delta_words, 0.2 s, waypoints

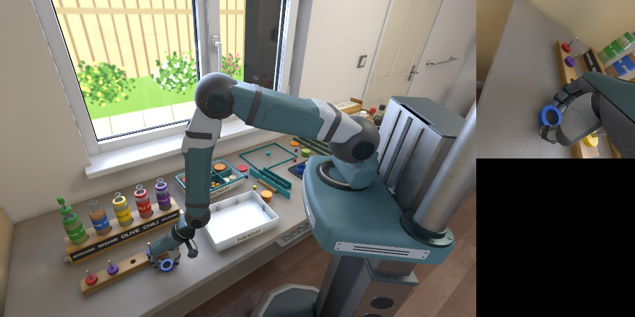R -222 720 492, 0 100 0, -100 0 -3, 33, tips 15 24 124, 21 71 125, 4 71 125. Base. Camera 1518, 1 53 85, 100 -2 0

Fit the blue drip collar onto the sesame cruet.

R up 23 tipaway 0 close 15t501514497i500489498m500494499
